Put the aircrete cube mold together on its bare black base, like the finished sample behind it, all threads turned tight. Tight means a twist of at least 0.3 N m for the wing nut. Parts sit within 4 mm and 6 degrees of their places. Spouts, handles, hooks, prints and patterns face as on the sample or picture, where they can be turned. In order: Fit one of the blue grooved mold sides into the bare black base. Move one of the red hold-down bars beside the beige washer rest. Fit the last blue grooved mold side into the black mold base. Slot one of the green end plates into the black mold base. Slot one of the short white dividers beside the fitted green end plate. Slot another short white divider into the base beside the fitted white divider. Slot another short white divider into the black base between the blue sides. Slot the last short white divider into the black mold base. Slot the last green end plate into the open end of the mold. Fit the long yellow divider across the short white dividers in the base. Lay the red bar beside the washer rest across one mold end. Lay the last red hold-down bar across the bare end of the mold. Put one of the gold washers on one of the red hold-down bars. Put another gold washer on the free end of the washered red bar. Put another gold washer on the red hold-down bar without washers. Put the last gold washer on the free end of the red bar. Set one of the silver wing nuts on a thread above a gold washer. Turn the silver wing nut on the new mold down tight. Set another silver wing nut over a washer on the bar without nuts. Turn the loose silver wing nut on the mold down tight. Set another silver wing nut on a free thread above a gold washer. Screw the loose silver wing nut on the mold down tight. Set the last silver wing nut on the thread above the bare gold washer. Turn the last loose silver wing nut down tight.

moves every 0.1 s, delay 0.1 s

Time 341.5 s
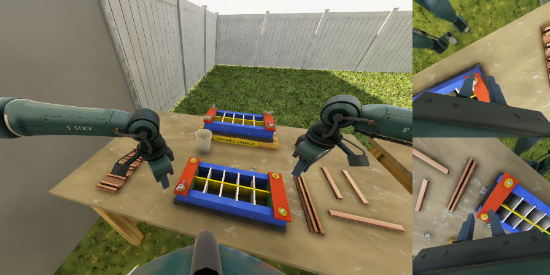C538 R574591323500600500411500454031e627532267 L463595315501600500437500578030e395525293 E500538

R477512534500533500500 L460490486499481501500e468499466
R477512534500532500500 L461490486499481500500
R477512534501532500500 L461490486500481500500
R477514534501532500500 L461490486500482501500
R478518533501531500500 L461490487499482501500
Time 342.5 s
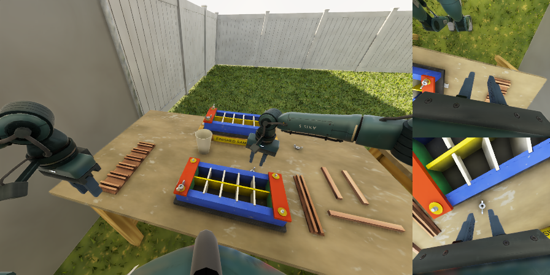C538 R554617352500600500411500546031e602539297 L420585300500600500402500518030e367534250 E500538

R501518500 L468492490500485501500
R500508500 L477494492499489500500
L486496495499493500500
R500500500 L493498498
hold
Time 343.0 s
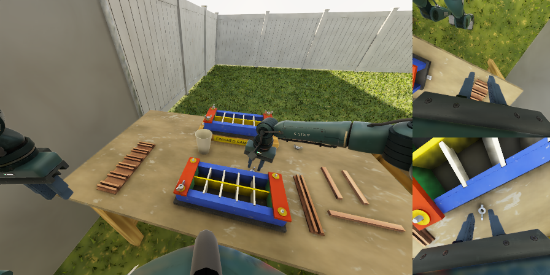C538 R554623352500600500411500546031e600542299 L407581296500600500400500497030e365541236 E500538

hold
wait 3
L500501500
hold
hold
hold
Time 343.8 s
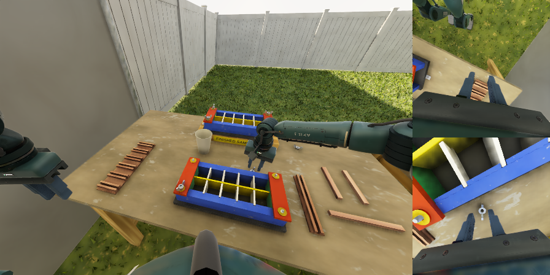C538 R554623352500600500411499546031e601542299 L407581296500600499400500497030e365541235 E500538

R500500500500502500500
R500501501500505500500
R500502502500509500500
R500502502500511500500
R500502502500511500500
R500503502500510500500
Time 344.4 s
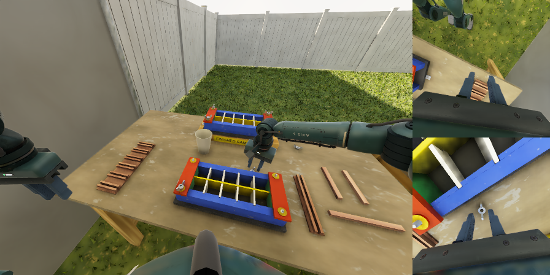C538 R554624353500600500417500556031e600542299 L407581296500600499400500497030e365541235 E500538

R500507501500507500500
R500512501
R500515500
R500514500
R500513500
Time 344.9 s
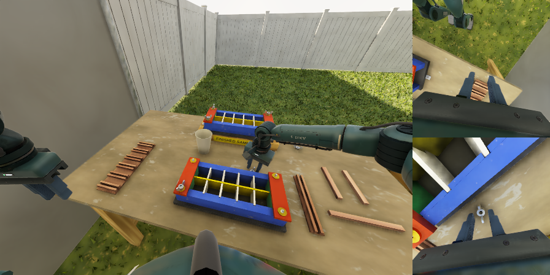C538 R554628353500600500423500564031e599544300 L407581296500600499400500497030e365541235 E500538

R500510500
R500506500
R500502500
hold
hold
